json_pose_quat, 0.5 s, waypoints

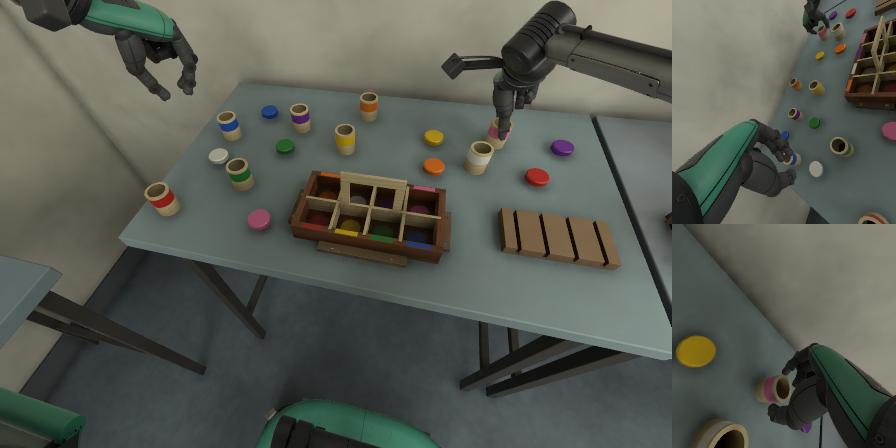R 724 -156 50, -1 -26 -97, 100 -1 -1, 31, tips 15 15 124, 15 78 125, 6 44 74, -10 40 66, -21 39 60. L 520 379 189, 10 14 -98, -81 58 1, 17, tips 15 -31 124, 24 -63 126, 6 -63 125, -10 -40 66, -22 -39 60. Base. Camera 158 20 430, 56 18 -81, 24 -97 -5
{"right": {"position": [0.724, -0.156, 0.050], "rotation": [0.087, 0.704, 0.699, -0.096], "gripper": 0.031, "thumb": [0.015, 0.015, 0.124], "index": [0.015, 0.078, 0.125], "middle": [0.006, 0.044, 0.074], "ring": [-0.010, 0.040, 0.066], "little": [-0.021, 0.039, 0.060]}, "left": {"position": [0.520, 0.379, 0.189], "rotation": [0.076, -0.457, 0.885, 0.042], "gripper": 0.017, "thumb": [0.015, -0.031, 0.124], "index": [0.024, -0.063, 0.126], "middle": [0.006, -0.063, 0.125], "ring": [-0.010, -0.040, 0.066], "little": [-0.022, -0.039, 0.060]}, "base": [0.000, 0.000, 0.000]}

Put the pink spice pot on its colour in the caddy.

{"right": {"gripper": 0.022, "thumb": [0.015, 0.021, 0.124], "index": [0.015, 0.073, 0.125], "middle": [0.007, 0.044, 0.074], "ring": [-0.010, 0.040, 0.067]}, "left": {"position": [0.520, 0.379, 0.188], "little": [-0.021, -0.039, 0.060]}}
